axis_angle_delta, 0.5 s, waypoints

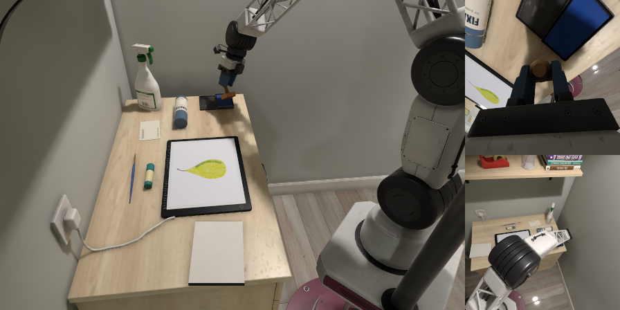R 786 -131 120, 17 27 -95, 3 -96 -27, 28. Camera 29 765 712, 48 -60 -64, -78 -63 0

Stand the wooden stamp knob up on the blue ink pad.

position: 1.9 -2.6 -0.6; rotation: -0.10 -0.84 0.53 21.3; gripper: 0.0
